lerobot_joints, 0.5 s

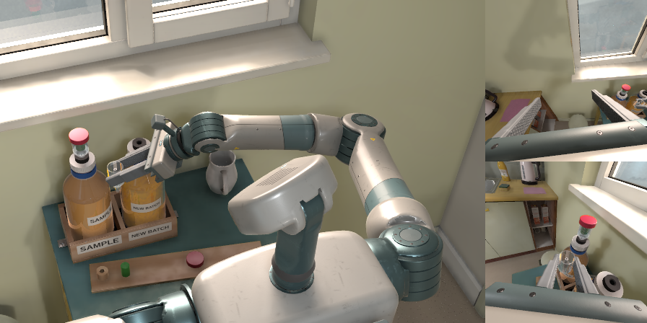R joints 73 21 -77 107 -123 51 25, 635 151 289, 36 71 -60, 89 -45 0, 35. L joints 29 100 19 126 87 -85 -137, 479 518 624, 79 15 -59, 15 -99 -5, 128. Torso joints 706. Base. Camera -583 375 1598, 64 -28 -72, -36 -93 5
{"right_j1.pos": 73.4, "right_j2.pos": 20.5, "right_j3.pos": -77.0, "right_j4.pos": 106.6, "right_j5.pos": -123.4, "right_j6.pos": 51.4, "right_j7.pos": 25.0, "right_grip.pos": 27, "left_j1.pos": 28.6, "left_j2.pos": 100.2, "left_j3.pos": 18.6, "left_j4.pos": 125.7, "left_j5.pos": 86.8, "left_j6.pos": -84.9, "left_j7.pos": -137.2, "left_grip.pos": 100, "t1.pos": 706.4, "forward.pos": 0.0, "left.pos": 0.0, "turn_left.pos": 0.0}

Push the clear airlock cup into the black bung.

{"right_j1.pos": 80.5, "right_j2.pos": 25.8, "right_j3.pos": -72.4, "right_j4.pos": 99.8, "right_j5.pos": -107.7, "right_j6.pos": 52.4, "right_j7.pos": 13.3, "right_grip.pos": 19, "left_j1.pos": 28.6, "left_j2.pos": 100.2, "left_j3.pos": 18.6, "left_j4.pos": 125.7, "left_j5.pos": 86.8, "left_j6.pos": -85.0, "left_j7.pos": -137.2, "left_grip.pos": 100, "t1.pos": 706.4, "forward.pos": 0.1, "left.pos": -0.1, "turn_left.pos": 0.0}
